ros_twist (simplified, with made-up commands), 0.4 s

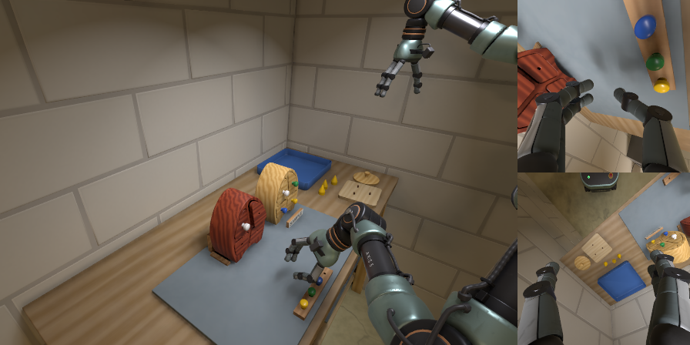R 621 19 1349, 0 0 -100, 0 100 0, 126, tips 0 -75 146, 12 74 147, -12 74 147. L 387 468 957, 38 45 -81, -91 4 -41, 29, tips 0 23 145, 12 -22 147, -12 -23 147. Base. Camera -72 736 1520, 83 -29 -47, -32 -95 1

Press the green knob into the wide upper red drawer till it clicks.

right_twist: {linear: {x: 0.000, y: 0.000, z: 0.000}, angular: {x: 0.00, y: 0.00, z: 0.00}}
right_gripper: {position: 0.126}
right_thumb: {thumb_x: 0.000, thumb_y: 0.000, thumb_z: 0.000}
right_index: {index_x: 0.000, index_y: 0.000, index_z: 0.000}
right_middle: {middle_x: 0.000, middle_y: 0.000, middle_z: 0.000}
left_twist: {linear: {x: -0.057, y: -0.042, z: -0.022}, angular: {x: -0.45, y: 0.49, z: 0.09}}
left_gripper: {position: 0.029}
left_thumb: {thumb_x: 0.000, thumb_y: 0.000, thumb_z: 0.000}
left_index: {index_x: 0.000, index_y: 0.000, index_z: 0.000}
left_middle: {middle_x: 0.000, middle_y: 0.000, middle_z: 0.000}
cmd_vel: {linear: {x: 0.000, y: 0.000}, angular: {z: 0.000}}
